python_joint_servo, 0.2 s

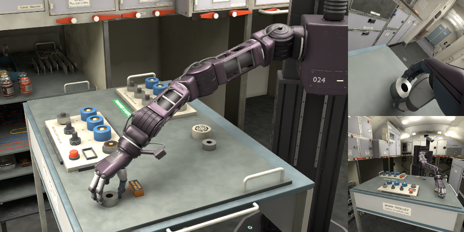R joints 68 51 -64 35 48 -44 39, 606 -575 829, 11 -11 -99, 70 -70 15, 40, tips 12 11 105, 20 62 106, 5 64 105, -8 34 55, -18 32 50. Torso joints 586. Base. Camera 1451 -289 1438, -90 -14 -41, -15 99 0
arm.servo_j([1.188, 0.893, -1.125, 0.605, 0.845, -0.767, 0.682])
arm.gripper.move(0.040)
arm.move_thumb(0.012, 0.011, 0.105)
arm.move_index(0.020, 0.062, 0.106)
arm.move_middle(0.005, 0.064, 0.105)
arm.move_ring(-0.008, 0.034, 0.055)
arm.move_little(-0.018, 0.032, 0.050)
torso.move(0.586)
base.move(0.000, 0.000, 0.000)

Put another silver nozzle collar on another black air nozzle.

arm.servo_j([1.190, 0.923, -1.122, 0.651, 0.844, -0.790, 0.690])
arm.gripper.move(0.023)
arm.move_thumb(0.013, 0.023, 0.103)
arm.move_index(0.020, 0.059, 0.105)
arm.move_middle(0.005, 0.057, 0.104)
arm.move_ring(-0.008, 0.034, 0.052)
arm.move_little(-0.017, 0.032, 0.048)
